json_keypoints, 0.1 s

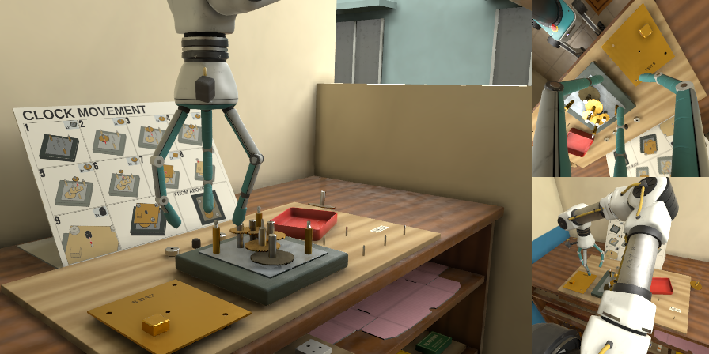R 533 132 137, 0 0 -100, 95 31 0, 80, tips 0 -44 200, 41 24 199, -41 24 199. Base. Camera 31 577 320, 65 -73 -20, -75 -67 0
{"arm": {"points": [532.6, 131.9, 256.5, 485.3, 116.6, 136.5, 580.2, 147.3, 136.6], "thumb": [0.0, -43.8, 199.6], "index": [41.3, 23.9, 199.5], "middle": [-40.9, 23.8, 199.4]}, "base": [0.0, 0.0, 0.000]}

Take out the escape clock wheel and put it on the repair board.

{"arm": {"points": [554.8, 85.4, 255.9, 518.4, 68.9, 135.9, 590.9, 102.6, 135.9], "thumb": [0.0, -31.8, 199.6], "index": [31.4, 17.9, 199.5], "middle": [-30.9, 17.8, 199.4]}, "base": [-0.1, 0.2, 0.000]}
